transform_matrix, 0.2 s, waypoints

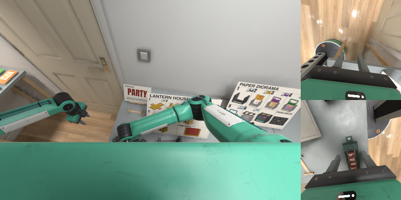R 282 121 59, 1 0 -100, -99 17 -1, 70. L 397 403 143, -1 0 -100, 98 -18 -1, 42. Base. Head 0 58. Camera 123 3 812, 53 0 -85, 0 -100 0
right matrix: -0.165 -0.986 0.006 0.282 -0.986 0.165 0.003 0.121 -0.004 -0.005 -1.000 0.059; gripper: 0.070
left matrix: 0.179 0.984 -0.007 0.397 0.984 -0.179 0.002 0.403 0.000 -0.007 -1.000 0.143; gripper: 0.042
base: 0.000 0.000 0.000
head: 0.001 1.012

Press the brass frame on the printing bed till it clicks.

right matrix: -0.165 -0.986 0.005 0.285 -0.986 0.165 0.002 0.119 -0.002 -0.005 -1.000 0.105
left matrix: 0.179 0.984 -0.007 0.397 0.984 -0.179 0.002 0.403 0.001 -0.007 -1.000 0.143
